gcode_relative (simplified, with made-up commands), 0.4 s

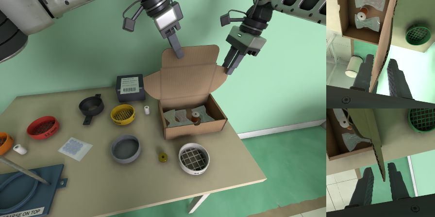R 569 -217 180, -4 22 -97, 98 18 0, 24. L 534 -35 254, 7 -45 -89, 98 21 -3, 24. Base. Head 1 45. Camera 121 2 426, 70 1 -71, 2 -100 0

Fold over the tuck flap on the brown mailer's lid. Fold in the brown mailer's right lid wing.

T1 G91 G1 X0.0 Y-0.2 Z-0.6 A0.0 B0.0 C0.0 S0.0
T2 G91 G1 X0.1 Y-0.4 Z-0.6 A0.0 B0.0 C0.0 S0.0
